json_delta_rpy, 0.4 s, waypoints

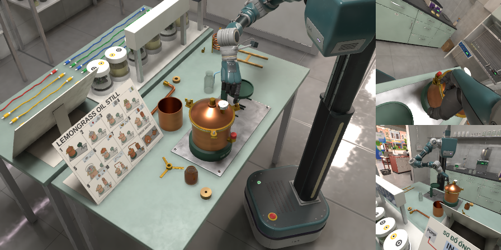R 349 -64 223, 0 0 -100, 9 100 0, 46, tips 15 7 125, 12 93 125, 6 43 74, -10 40 66, -21 39 60. Base. Camera 745 1028 1250, -13 -67 -73, -98 20 -1

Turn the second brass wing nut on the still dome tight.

{"arm": {"position": {"x": -20.2, "y": 13.4, "z": -0.1}, "rotation": {"roll": -0.2, "pitch": 0.3, "yaw": 0.4}, "grip": 0.41, "thumb": {"thumb_x": 0.1, "thumb_y": 0.1, "thumb_z": 0.0}, "index": {"index_x": 4.6, "index_y": -13.0, "index_z": 0.4}, "middle": {"middle_x": 0.5, "middle_y": 0.0, "middle_z": -0.5}, "ring": {"ring_x": -0.1, "ring_y": 0.2, "ring_z": -0.5}, "little": {"little_x": 0.3, "little_y": -0.1, "little_z": 0.1}}, "base": {"forward": 0.2, "left": -0.1, "turn_left": 0.0}}
